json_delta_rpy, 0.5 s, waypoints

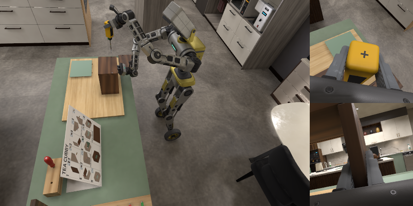R 583 -119 1015, 87 -11 47, -12 -99 -1, 16. L 582 -123 1361, 54 -62 -58, -76 -65 0, 42. Base. Camera 709 1097 2019, -27 -58 -77, -95 30 11

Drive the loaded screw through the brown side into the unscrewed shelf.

{"right": {"position": {"x": -0.1, "y": -0.1, "z": 1.6}, "rotation": {"roll": 1.2, "pitch": -0.4, "yaw": -0.1}, "grip": 0.01}, "left": {"position": {"x": 1.6, "y": -2.5, "z": -22.3}, "rotation": {"roll": -0.4, "pitch": -0.3, "yaw": 0.9}, "grip": 0.29}, "base": {"forward": 0.1, "left": 0.0, "turn_left": 0.0}}
